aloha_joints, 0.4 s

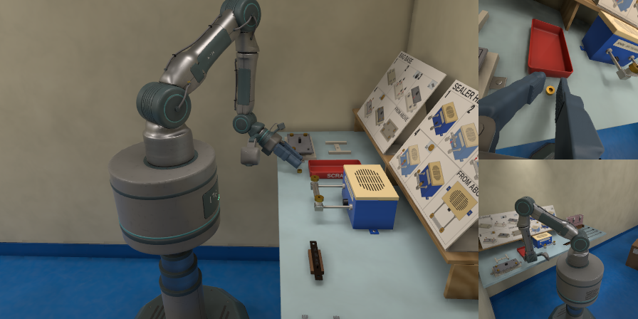R joints -60 51 135 -112 59 -1, 407 257 41, 82 -16 -55, -12 -99 11, 24. Torso joints 205. Base. Camera 527 -956 644, -24 87 -43, 97 25 -5
[-1.043, 0.892, 2.352, -1.963, 1.028, -0.019, 0.26, 0.205, 0.000, 0.000, 0.000]

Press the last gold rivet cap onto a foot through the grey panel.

[-0.903, 0.727, 2.308, -1.858, 0.644, -0.398, 0.26, 0.205, 0.000, 0.000, 0.000]
